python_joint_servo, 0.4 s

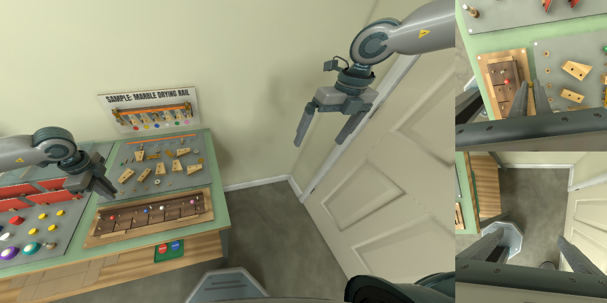R joints -26 135 29 122 -57 66 -133, 474 -321 277, 0 0 -100, 0 -100 0, 128. L joints 106 74 -117 126 -94 77 -30, 449 409 78, 1 0 -100, 99 15 0, 15. Torso joints 728. Base. Camera 135 -5 599, 70 -5 -72, -7 -100 0
right.servo_j([-0.457, 2.354, 0.505, 2.129, -0.999, 1.156, -2.329])
right.gripper.move(0.128)
left.servo_j([1.844, 1.296, -2.045, 2.197, -1.641, 1.351, -0.532])
left.gripper.move(0.015)
torso.move(0.728)
base.move(0.000, 0.000, 0.000)

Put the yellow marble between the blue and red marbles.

right.servo_j([-0.457, 2.355, 0.506, 2.127, -0.998, 1.157, -2.330])
left.servo_j([1.790, 1.248, -2.041, 2.423, -1.723, 1.343, -0.249])
left.gripper.move(0.012)
